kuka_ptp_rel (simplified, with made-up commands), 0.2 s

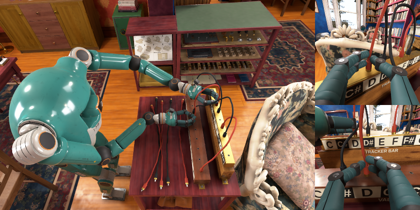R joints 39 -11 -27 79 -72 -43 159, 624 50 92, 100 1 -3, 1 -100 0, 2, tips 0 -13 145, 12 4 146, -12 9 146. L joints 64 44 -50 79 139 11 14, 738 101 176, 86 -51 -1, -51 -86 0, 2, tips 0 14 145, 12 -4 147, -12 -8 146. Torso joints 449. Base. Camera 500 -535 888, -6 65 -76, 100 2 -6

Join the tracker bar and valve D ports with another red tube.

R: PTP_REL {A1 -0.11, A2 -0.35, A3 0.16, A4 1.55, A5 1.26, A6 -0.41, A7 -2.26}
R: GRIP(0.0)
L: PTP_REL {A1 1.29, A2 1.55, A3 -1.89, A4 1.62, A5 1.98, A6 1.43, A7 0.04}
L: GRIP(0.0)
